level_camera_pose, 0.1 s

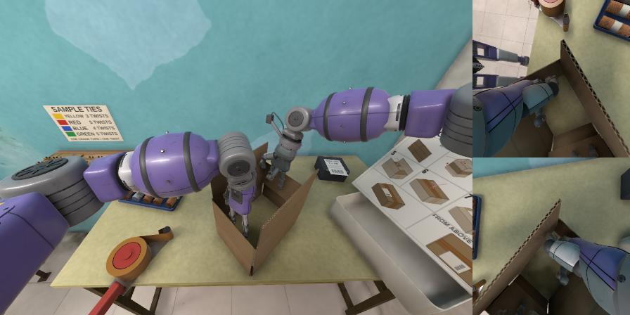R 85 373 363, -60 58 -55, 32 81 49, 0, tips 54 91 68, 27 144 97, 5 33 83, -27 146 95. L 50 380 314, 53 62 58, 39 -78 48, 0, tips 55 -91 68, 26 -142 98, 6 -33 83, -27 -148 92. Base. Camera 577, 0 60 80, 100 0 0
R521593341440558445532581549000t500500500i500500500m500500500r500500500 L512595328553562558539422548000t500500500i500500500m500500500r500500500 B500500500

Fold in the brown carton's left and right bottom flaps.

Rr512505494 L512595329553562558539421548000i504496495r512495494
